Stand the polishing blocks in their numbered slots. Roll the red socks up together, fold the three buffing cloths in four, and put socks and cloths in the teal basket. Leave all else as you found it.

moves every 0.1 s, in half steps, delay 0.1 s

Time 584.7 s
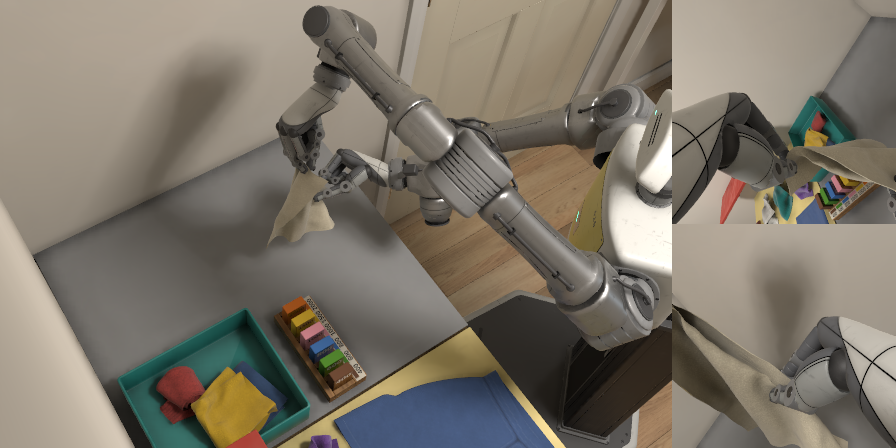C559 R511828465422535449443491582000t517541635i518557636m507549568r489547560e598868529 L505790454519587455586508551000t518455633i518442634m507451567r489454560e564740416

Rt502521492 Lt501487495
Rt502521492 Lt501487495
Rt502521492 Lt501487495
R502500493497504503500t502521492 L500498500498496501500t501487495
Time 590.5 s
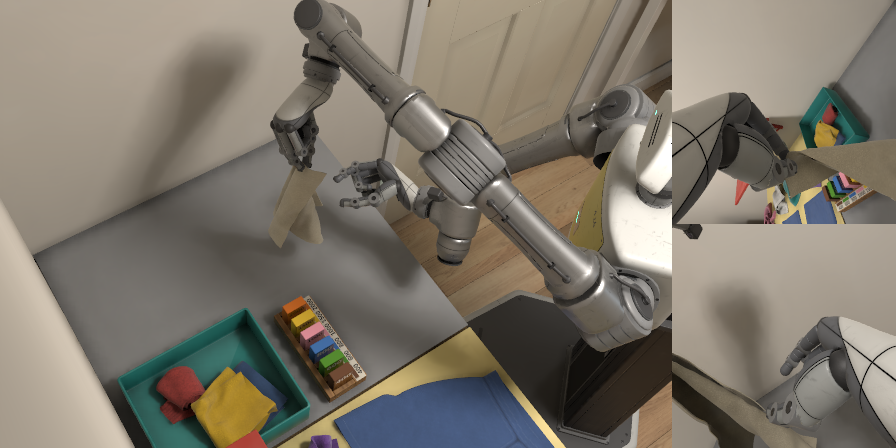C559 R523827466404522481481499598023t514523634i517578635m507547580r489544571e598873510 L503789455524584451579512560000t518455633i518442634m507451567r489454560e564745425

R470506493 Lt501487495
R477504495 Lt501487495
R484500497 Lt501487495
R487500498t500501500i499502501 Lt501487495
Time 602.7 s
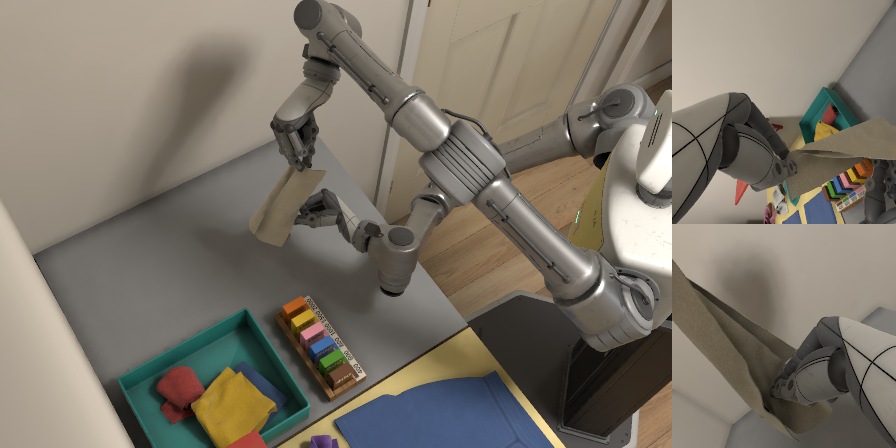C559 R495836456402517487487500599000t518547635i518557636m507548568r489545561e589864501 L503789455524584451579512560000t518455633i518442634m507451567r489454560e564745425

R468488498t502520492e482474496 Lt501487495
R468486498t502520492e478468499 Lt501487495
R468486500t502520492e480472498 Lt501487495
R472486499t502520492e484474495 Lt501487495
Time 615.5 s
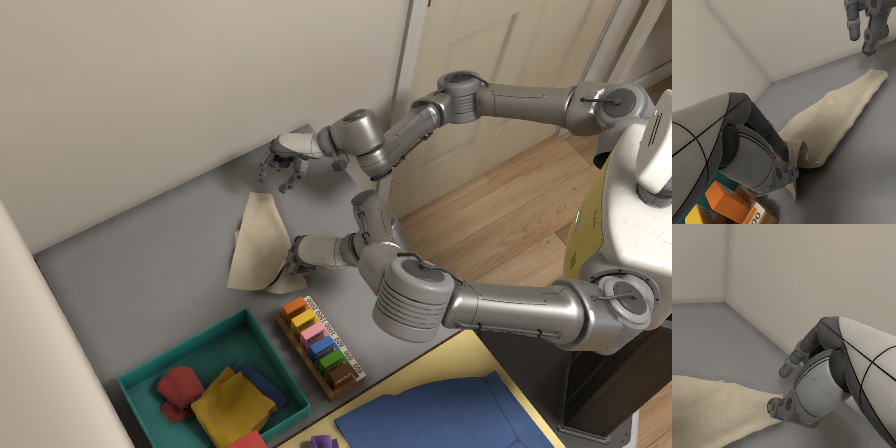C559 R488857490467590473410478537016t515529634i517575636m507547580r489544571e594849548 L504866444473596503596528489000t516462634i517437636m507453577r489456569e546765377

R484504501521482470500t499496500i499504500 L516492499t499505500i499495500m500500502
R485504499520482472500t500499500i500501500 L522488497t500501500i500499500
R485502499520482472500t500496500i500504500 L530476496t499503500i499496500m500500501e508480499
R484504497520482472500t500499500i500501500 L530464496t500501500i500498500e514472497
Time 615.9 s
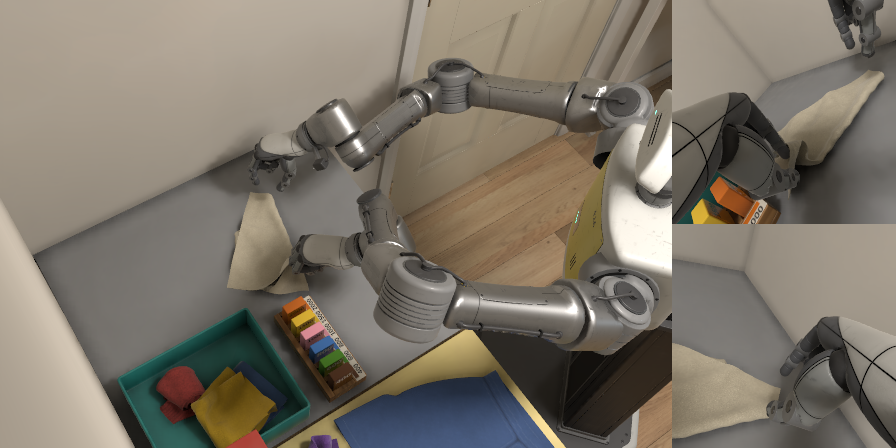C559 R485858490487598483403491524021t514526634i516578636m507547580r489544571e586837545 L506865444473596503595528489006t516466634i517433635m507453580r489456571e546764376

R482504498520482472500t500497500i500504500 L518454498t499505500i499495500
R485506499519482475500t499495500i499505500 L500450500t500501500i500498500
R491502499513488483500 L484464501499502496500t499504500i499496500
R498502501i500502500 L472484499500502494500t500501500i500498500
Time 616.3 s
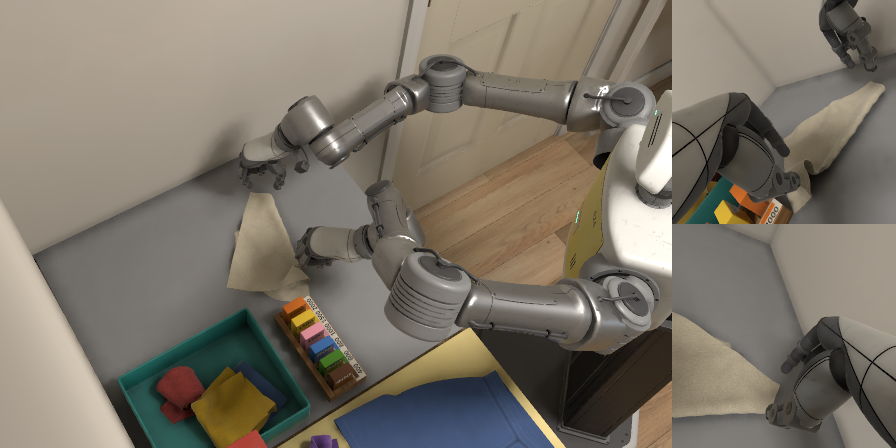C559 R482860491510599498401510510028t514521634i516583636m507547580r489544571e578826537 L509856443472596503595528489011t515469634i517430635m507453580r489456571e550757374

R503504501 L460496499499504490500t499504500i499495500
R503504501i500499500 L449498500498504488500t500501500i500499500
R503504501 L441498499498506488500t499504500i500496500
R503504501 L436504498497506486500t500501500i500499500
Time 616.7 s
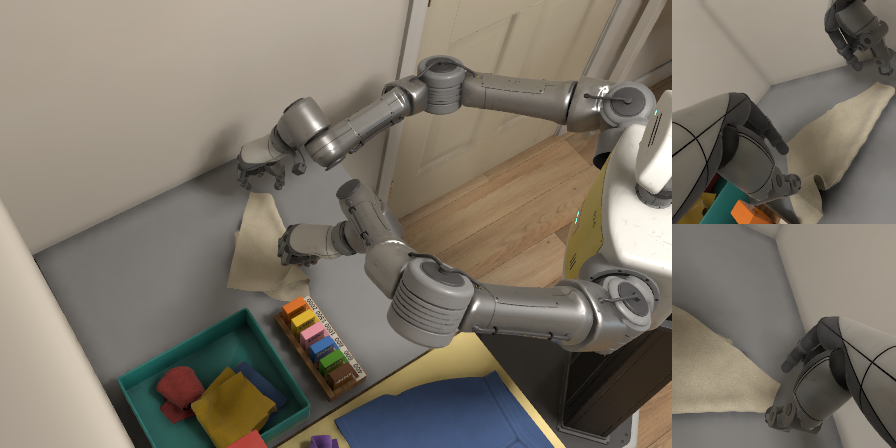C559 R482861491512599499401512509030t513519634i516584636m507547580r489544571e577824535 L500855443480598502597520486016t515472634i516427635m507453580r489456571e550757372

R502506499i500499499 L434510497497506486500t499504500i500496500
R502506499 L434516499499506485500t500501500i500499500e483528512
R503506501 L439520500500506487500t500504500i500496500
R503504501i500499500 L445524500498506488500t500501500i500499500
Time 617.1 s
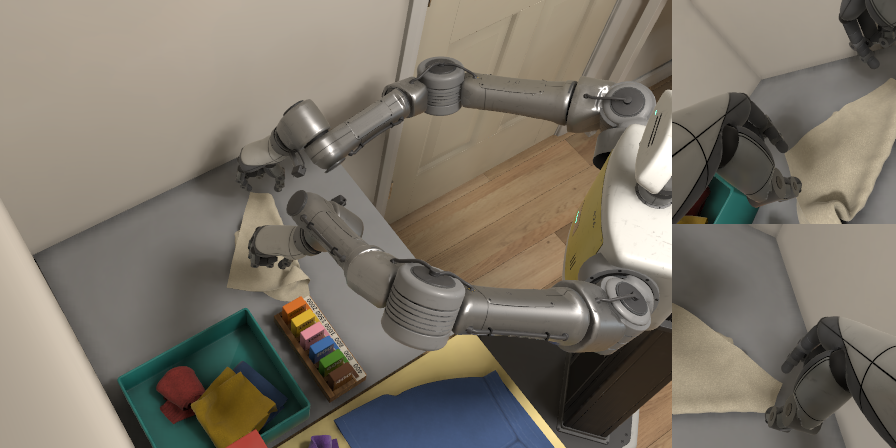C559 R482863491511599499401511509030t513519634i516583635m507547580r489544571e577825534 L486858443491600501598509482020t514475634i517424635m507453580r489456571e548760372

L455522498499504490500t499504500i499496500
R504500499 L464518499500504494500t500501500i500499500
R504500501 L475514500501502496500t500504500i500496500
L485508501t499505500i500495500
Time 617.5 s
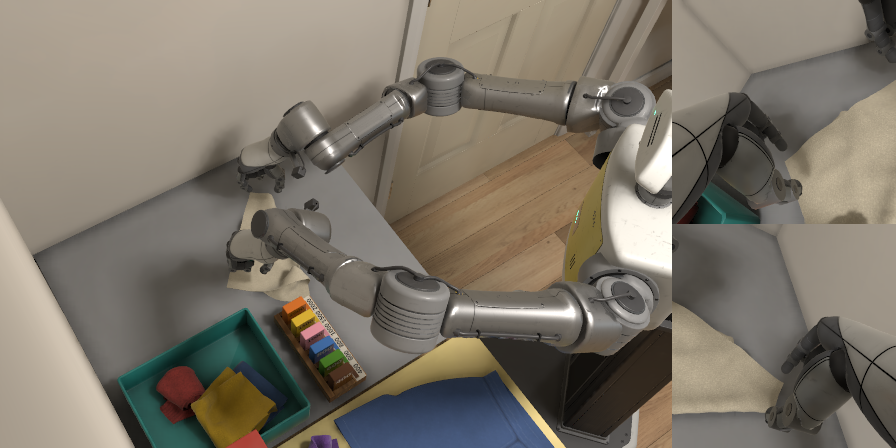C559 R482864490511599499401511509029t513519634i516582635m507547580r489544571e577826535 L477863443498600500598502479025t514477634i516421635m507453580r489456571e545768374

L494502500
Li500498500
R502498499 L503498501500500500500
hold
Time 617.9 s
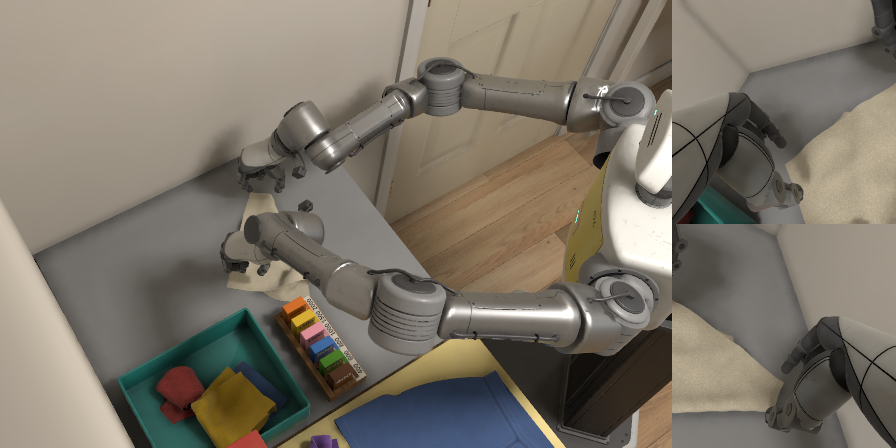C559 R482864491511599499401511509029t513519634i516582635m507547580r489544571e577826535 L475864443498600501598502479032t513482634i516416635m507453580r489456571e544770374

hold
hold
R506508504498500494500i500501500 L503508495496500487500t500497500i500501500
R506518506498500488500 L499518492494500475500t500499500
R502524506499500485500 L498526494494500470500i500501500
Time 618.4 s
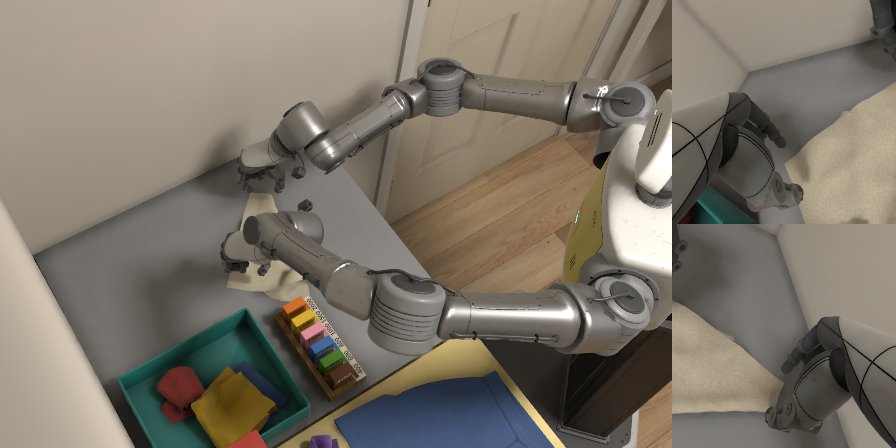C559 R482864491513599499401513509029t513519634i516582635m507547580r489544571e577826534 L476864442502600499598498479031t513482634i516416635m507453580r489456571e544771374

R500524500499500485500 L497526499496500476500
R502522499 L501524502497500484500
R504520501 L503520501499500490500
R505516503500500500500 L503514501498500494500
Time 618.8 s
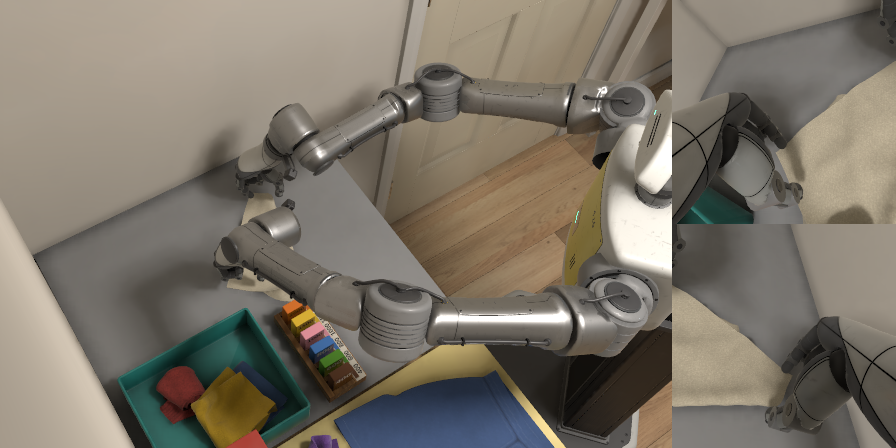C559 R482870491522598498403522509030t513519634i516583635m507547580r489544571e576826530 L475870441519598496596480479030t513481634i517417635m507453580r489456571e541780376

R503512501499500498500 L502510499499500496500
L503504501
L503500501
L503498501500500500500
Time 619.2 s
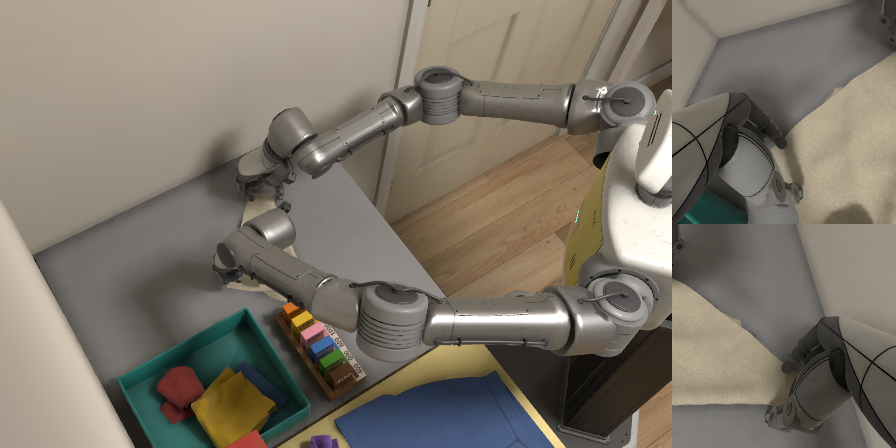C559 R483873491523597498403523509030t513519634i516583635m507547580r489544571e576827530 L476873441523597495595477479030t513481634i517417635m507453580r489456571e540783376

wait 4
L503498501
R504500501
hold
R503498501
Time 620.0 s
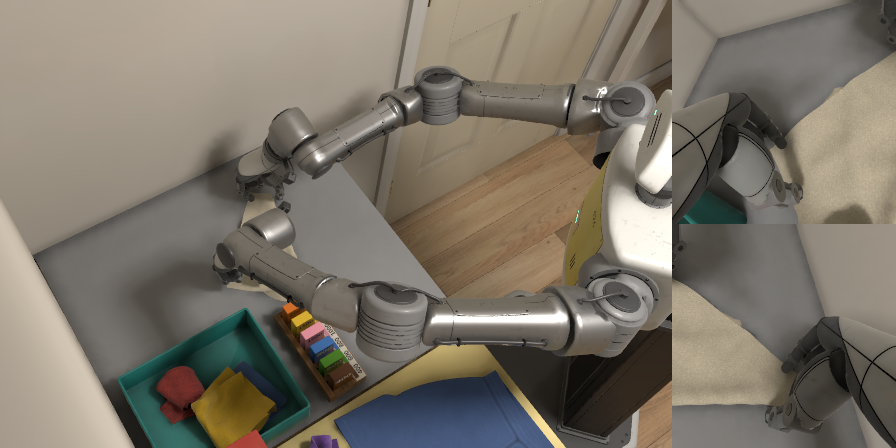C559 R483873491523597498403523509030t513519634i516583635m507547580r489544571e576827530 L475873441523597495595477479030t513481634i517417635m507453580r489456571e540783377

L503500501
R503498501
hold
R500498500 L499498498
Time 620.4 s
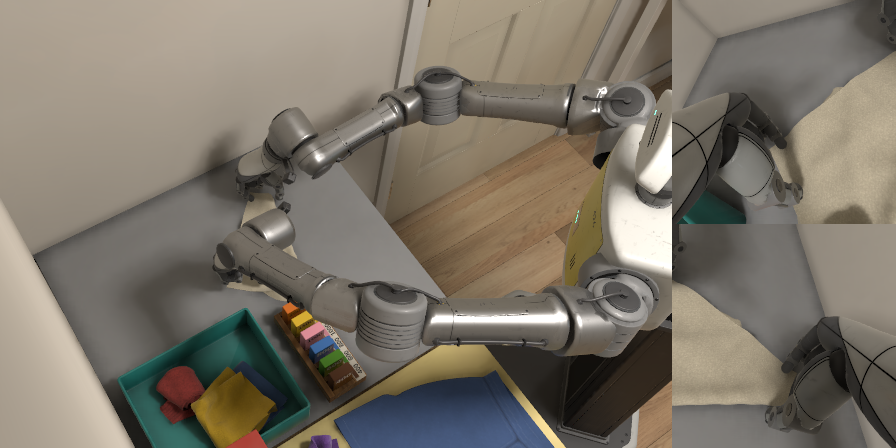C559 R483873491523597498403523509030t513519634i516583635m507547580r489544571e576827530 L475873442523597495595477479030t513481634i516417635m507453580r489456571e540784377

R493498498 L494498496
R488498496 L490498495
R487500494 L488500496
R487500494 L485502494
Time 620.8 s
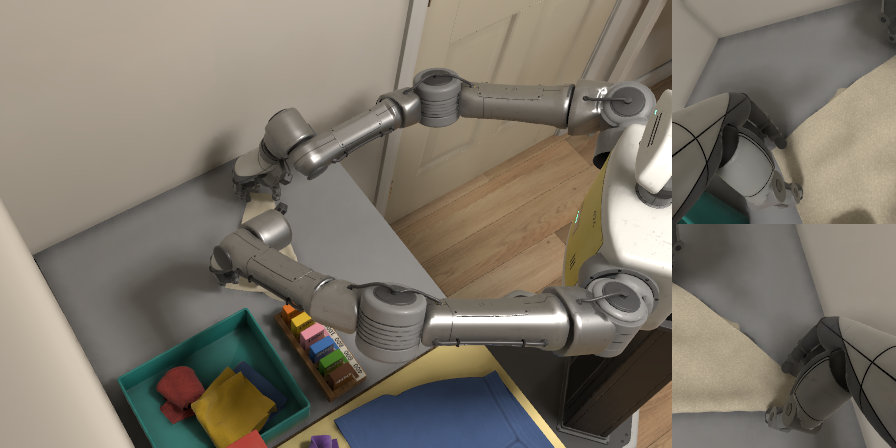C559 R480873491523597498403523509030t513519634i516583635m507547580r489544571e575826527 L474873441523597495595477479030t513481634i517417635m507453580r489456571e540784377

R485500494500500500500 L484500495
R484500495 L484502495
R483502493 L483502493
R484502495 L483502493i499497501
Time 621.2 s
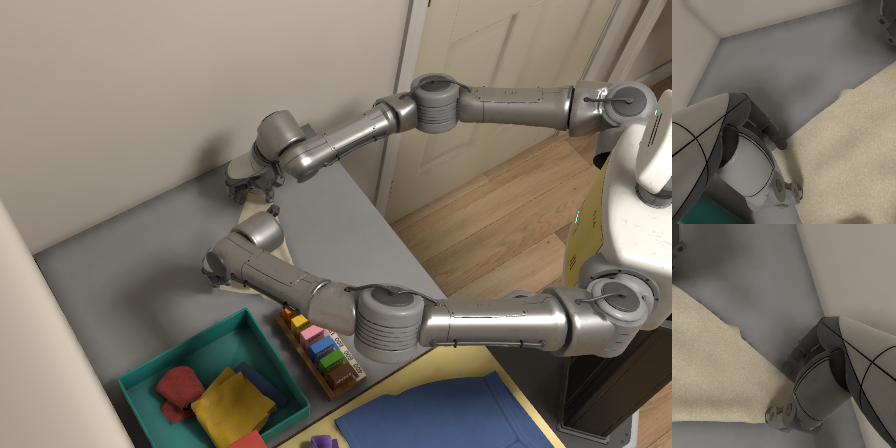C559 R477873489523597498403523509029t513519634i516582635m507547580r489544571e573825522 L470874440523597495595477479029t513481634i517419635m507453580r489456571e539787377

R483502493 L483504493
R486502496 L484504495
R486502496 L485504494i499495500
R488502496i500504501 L488504496i499494500
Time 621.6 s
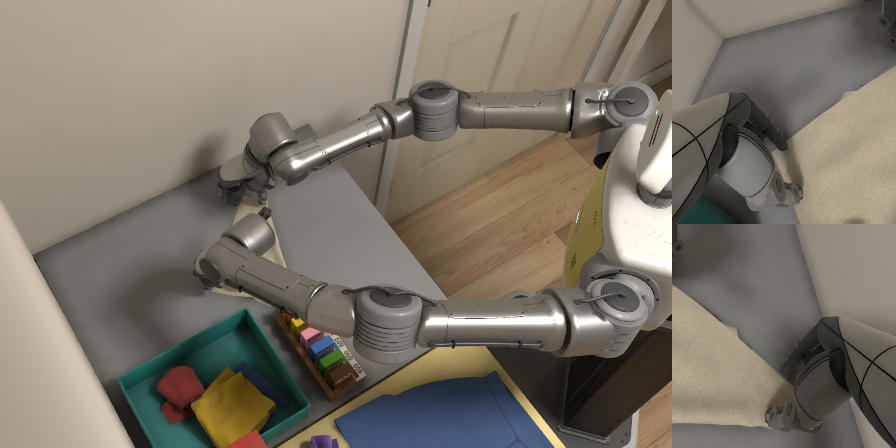C559 R473874488523597498403523509028t513519634i516580635m507547580r489544571e571822515 L466874438523597495595477479028t513481634i516421636m507453580r489456571e539790378

R492502496 L490504495i499493500
R497502497i500506501 Li499493500
Ri499506500
Ri499507500 Li499493501
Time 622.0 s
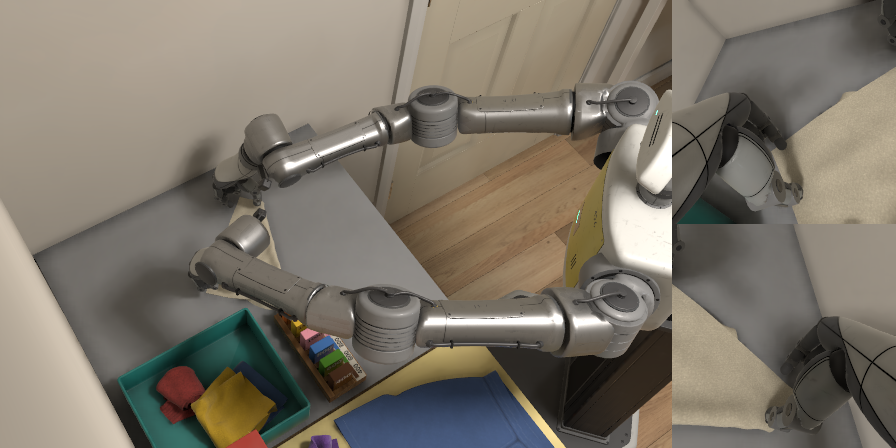C559 R470874487523597498403523509028t513519634i517580635m507547580r489544571e570820509 L464874438522597495595477479029t513481634i516419635m507453580r489456571e538791379

hold
R505502503500500500500t500502500i500502501 Lt500499500i499495501
R508498504500500506500t500501500 L503502501499500504500
R512492504500500513500t500502500i500500501 L504502501501500508500i500496501
R519490506501500516500t500503499i500496499 L506502500502498512500i500496500
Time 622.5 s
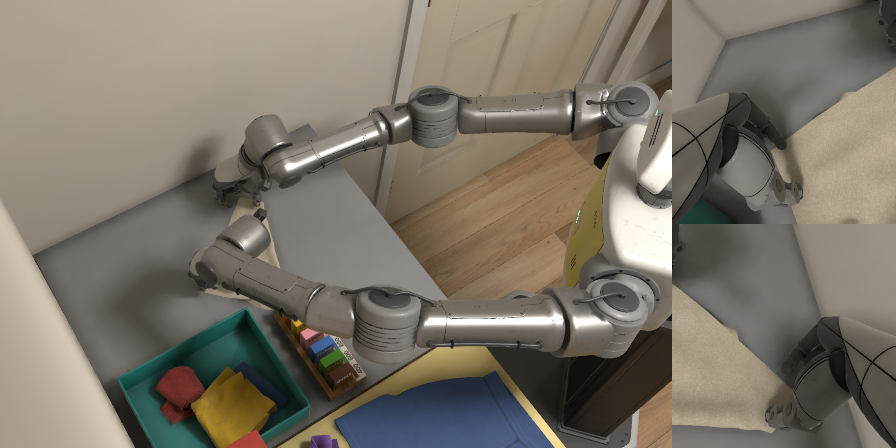C559 R470873487521598498403521509028t514520634i516582636m507547580r489544571e571821511 L464874438521598495595478479029t513481634i516418636m507453580r489456571e538791379

R523488505501500516500t500502500i500496499 L509502501503498514500t500499500
R526496502501500516500t500503499i500495499 L508502499503500516500i500497500
R526502502501500515500t501508499i501492499m500500498r500500498 L506502500503500516500i500501500
R520510502499500511500t500501500i500499500m500500501r500499500 L504504501503500514500t500496499i500504499
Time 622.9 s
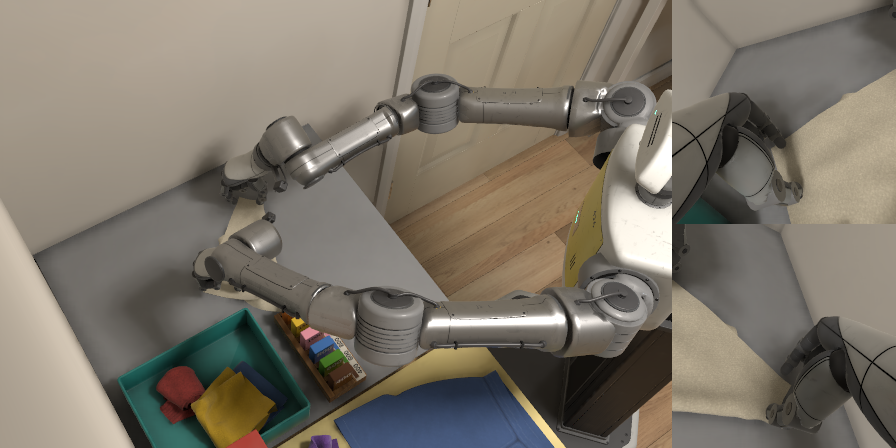C559 R473872488509600500401509509024t514523634i516578635m507547580r489544571e575828525 L464874438511599497597488479030t514480634i516415636m507453580r489456571e539787376

R513512502t500498501i500502501m500500501r500500501 L505504503502500512500t501491499i501510499m500500498r500500498
R508512499499500504500i499504501 L506502500501500510500t500501500i500502500m500499500r500500501
R504506501499500504500 L506500500503502508500t499503500m500500501r500500501
Lm500500501r500500501
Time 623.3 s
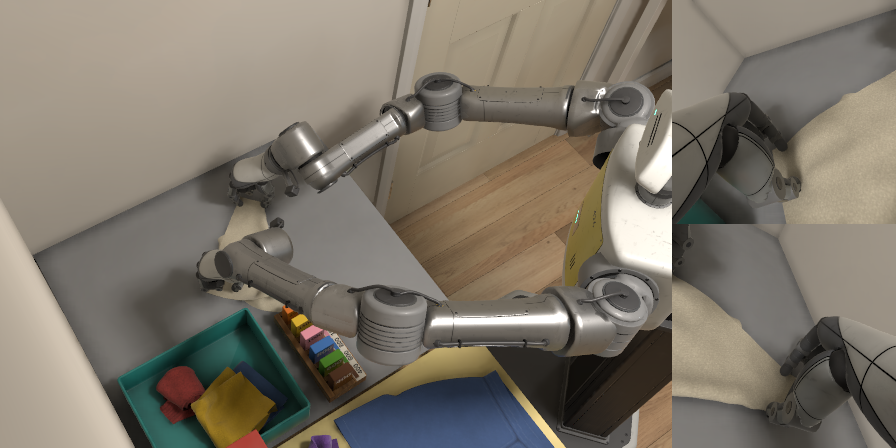C559 R476875488503600500400503509023t514524634i517578636m507547580r489543571e577832530 L464875438502600499598498479021t514475634i516421635m507453579r489457570e540784375

R503500501 Lt500503500
hold
hold
R503500501
R503502501 L503502501498498501500
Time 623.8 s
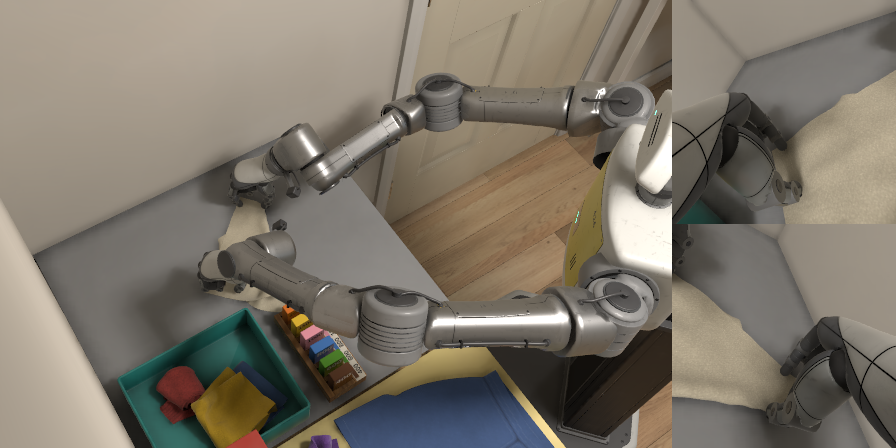C559 R476875488502600499400502509023t514523634i516578636m507547580r489544572e578833530 L464875438501600500598499478027t514479634i516420635m507453580r489457571e540783375

R503504501 Lt500502501i500499501
L503502501
L503504501
hold
R503504501 Li500498500
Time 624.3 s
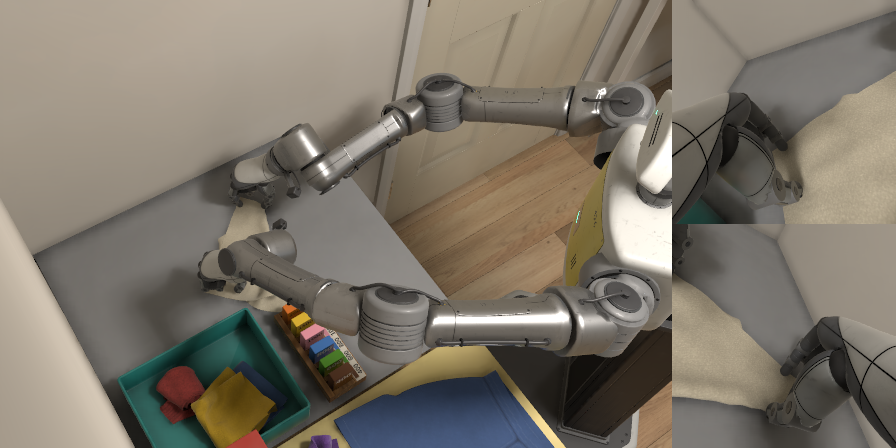C559 R476875488502600499400502509023t514523634i516578635m507547580r489544572e578833530 L464875438500600499598500479027t514479634i516420636m507453580r489457571e540783375

R503506501i500501500 Lt500501500
L504506501
hold
R503504501i500501500
hold
Rt500501500i500499500 Lt500499500i500501500
R504504501t500505499i500496500r500500499 L504506501
R506504500t501512497i501490498m500500497r500500497 L506504500
Rt501518496i502482496 Lt501491499i501509499m500500499r500500499
R506504500t501518495i502482495m500500496r500500497 L506504500t501484497i501517497m500500496r500500497
R506502500t500513497i501488497m500500497r500500497 L508504499t502479495i502521495r500500497
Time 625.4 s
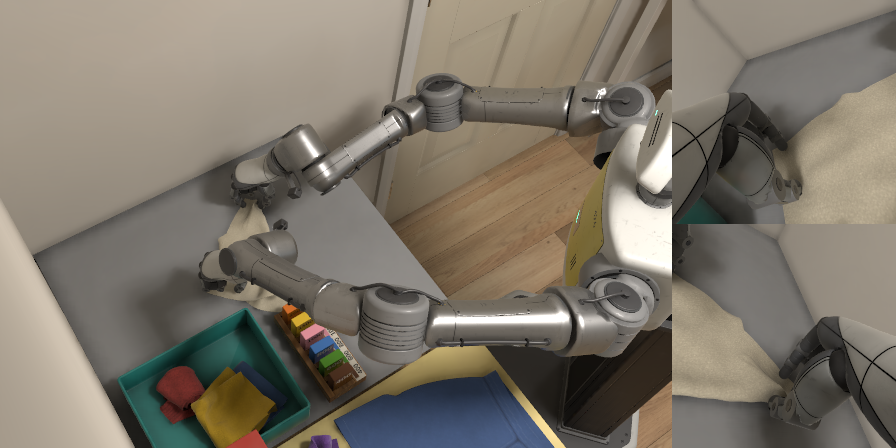C559 R476876488502600499400502509007t516534632i517569633m507547578r489544569e578834530 L464875438500600499598500479023t514477634i517421636m507453580r489456571e540783375

Rt500508498i501493498m500500497r500500497 L508504499t501483495i502516495m500500497r500500497
R507500502t499502501i500498501m500500497r500500497 L506502500t500491498i501508498m500500497r500500497
Rt499500501i500500501m500500497r500501497 L506500500t499498501i500501501m500500497r500500497
R507502502t498498501i499501501m500500497r500501497 L508500499t498502502i499498502m500500497r500500497
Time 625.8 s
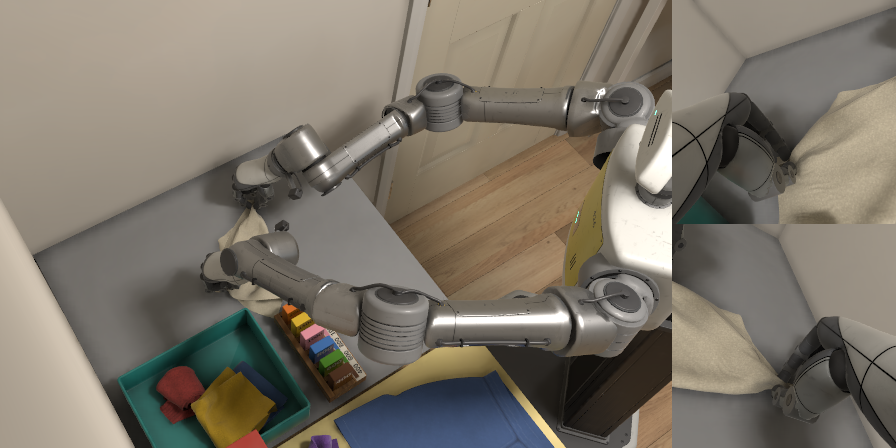C559 R477876488502600499400502509000t518543631i518561632m507547574r489544565e578834531 L465876437501600499598499479000t517458630i519440631m507453575r489456567e540783375

R506504500t499498501i500502501m500500499r500500499 L508502499t498502501i499499501m500500497r500499497
R506504500t498495502i499505502m500500502r500499503 L506504500t498503501i499498501m500500497r500499497
R506504500t498491502i498508503m500500509r500499508 L506506500t498504501i499498501m500500499r500500499
R507504502500500500500t498490502i498509503r500499506 L506506500t498506502i499495502m500500502r500501503
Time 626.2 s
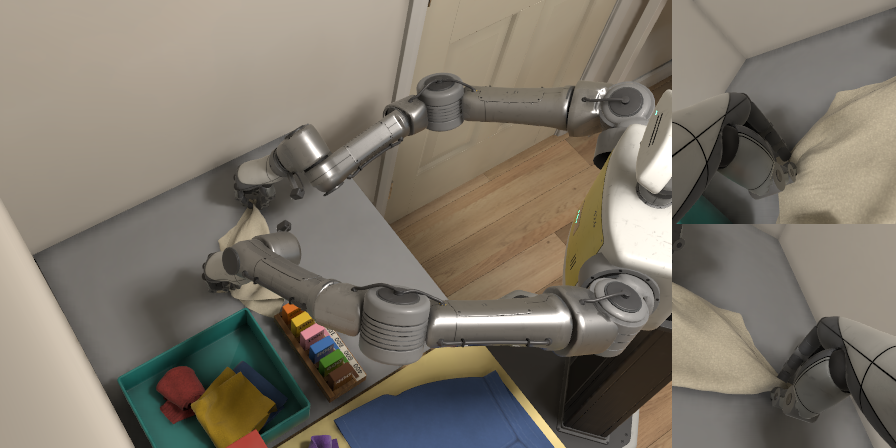C559 R478876488502600499400502509000t517540632i518561633m507547572r489544564e579835531 L466876437500600499598500479000t517458631i518439633m507453571r489456563e540782375

R507506502t499496501i498507502r500500504 L506506498t498509503i499493502m500500510r500501509
Rt501506499i500501500m500501501 L506506498t498509503i499492502r500501506
R504508501t501514497i501493498m500500497r500501498 L508508497t499505501i499496501r500500504
R504506501t502519494i503486495r500500497 L508508497t500496499i501506499m500499500r500499500
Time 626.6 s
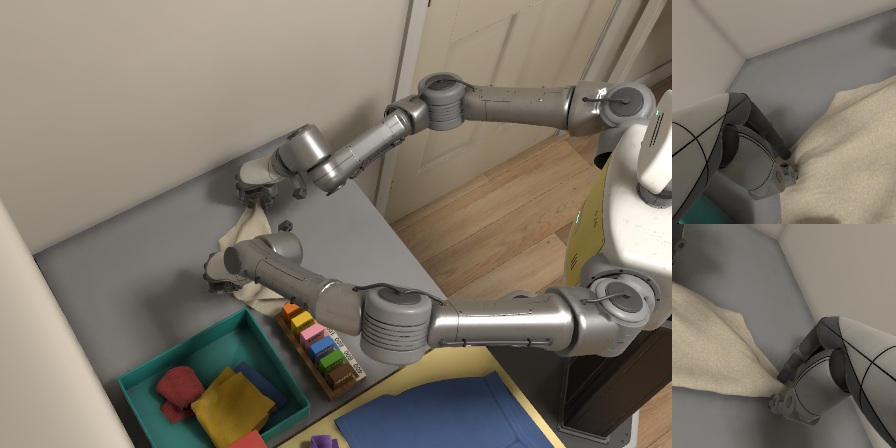C559 R479875488501600500400501509006t516535634i517565634m507547580r489543571e579835532 L467875437500600500598500479003t516463633i517434635m507453579r489457570e541782374

R506504500t501515494i502486495m500500496r500500497 L508508497t501488497i502514496m500500496r500499497
R508504499t501512495m500500497r500500497 L508506497t501484495i503517494r500500497
Rt500512496m500500497r500500497 L506504500t501487495i502512495m500500497r500500497
R506504500t501512496m500500497r500500497 L506504500t501488496m500500497r500500497
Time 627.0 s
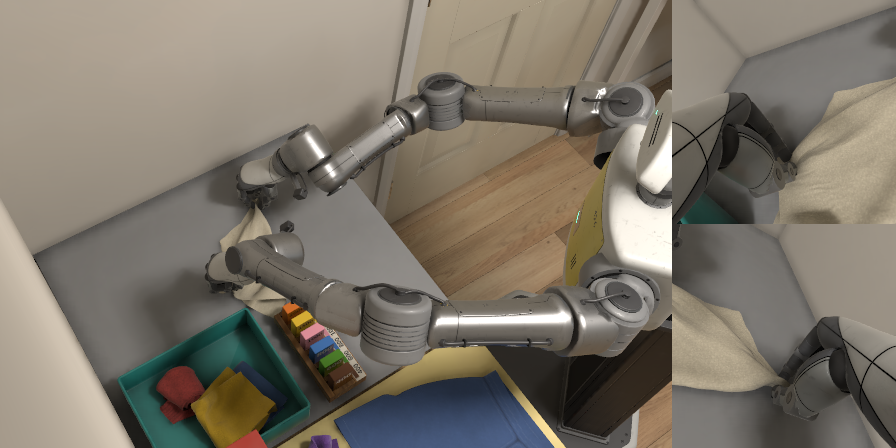C559 R479876488502600500400502509000t518544632i518560633m507547575r489544567e579835532 L468876437500600499598499479000t517457632i518441633m507453577r489456568e541781374

Rt501512496i502489496m500500497r500501497 L506504500t501489496m500500497
Rt501512495i502488496m500500497r500501497 Lt500489496i502512496m500500497r500499497
Rt501512495m500500497r500501497 Lt500489496m500500497r500499497
Rt501513495m500500497r500501498 Lt500488496m500500497r500499497
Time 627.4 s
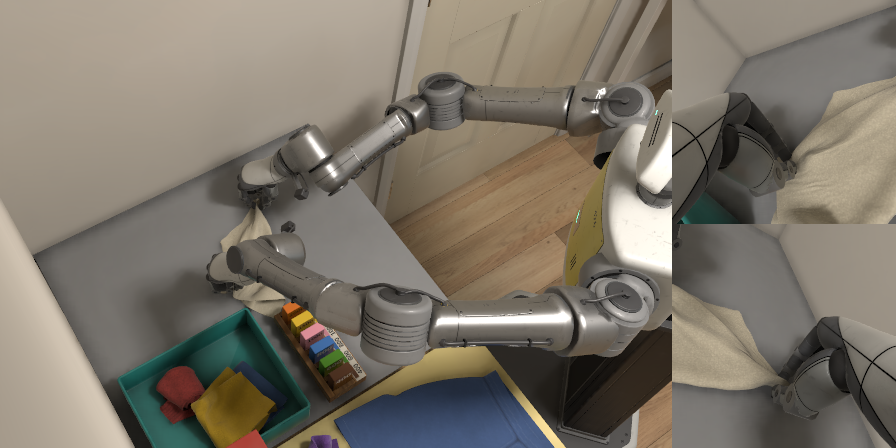C559 R480876488502600500400502509000t518544632i518560633m507547572r489545563e580836533 L468876437500600499598500479000t518456632i518441633m507453573r489456565e541781374

R504506501t501513495m500501497 Lt501487496i502513495m500500497r500499497
Rt501514495r500502499 Lt501487496m500500497
Rt501514495i502488495 Lt501487495m500499497r500499499
Rt501514495 Lt501486495i503514495
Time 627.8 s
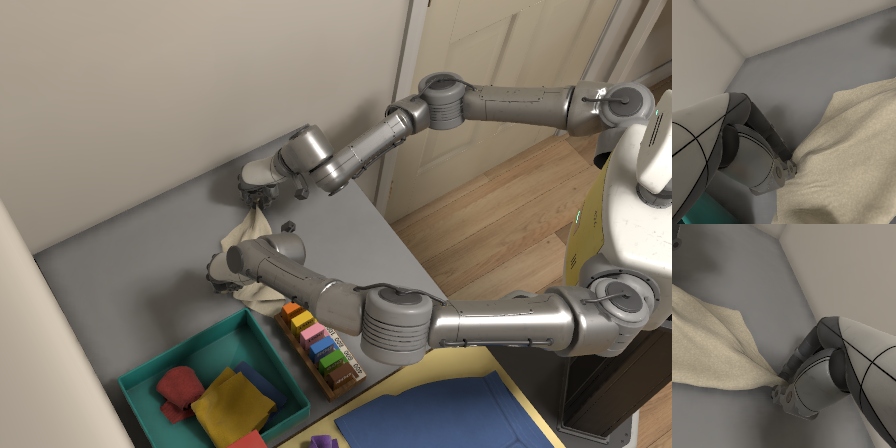C559 R480876488502600500400502509000t518544632i518560633m507548568r489546561e580836533 L468876437500600499598500479000t518456632i518441634m507452570r489454561e541781374

Rt501514495i502487495 Lt501486495
Rt501514495 Lt501486495
Rt501514495 Lt501486495i501515494
Rt501514495 L504504501t501485494
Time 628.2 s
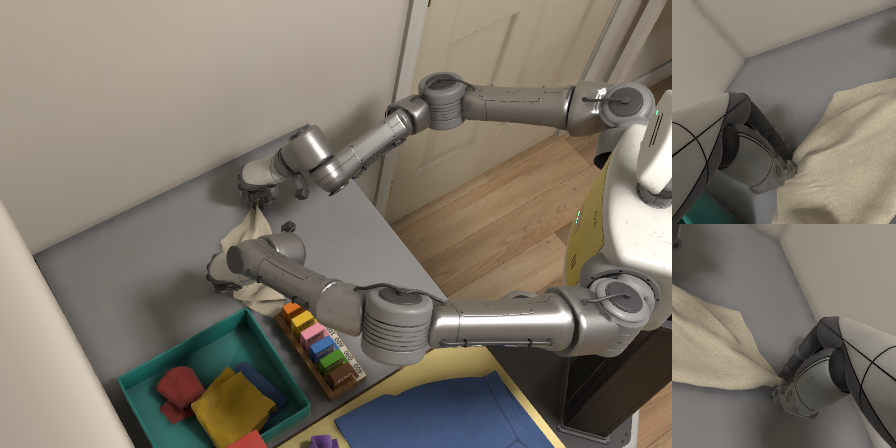C559 R480876488502600499400502509000t518544633i518560633m507548568r489547560e580836533 L468875437500600499598500479000t518456633i518442634m507452568r489454560e541781374

R503504501t501514495 Lt501485494
Rt501514494 Lt501485494i503515494
Rt501514494 Lt501485494
Rt501514494 Lt501485494
Rt501514495 Lt501485494
Rt501514495 Lt501485494
R502500499t501514495 L503500501t501485494
R502496499t501514495 L503496501t501485494
R502492499t501514495 L503490501t501485494
R503486501t501514495 L504486501t501485494
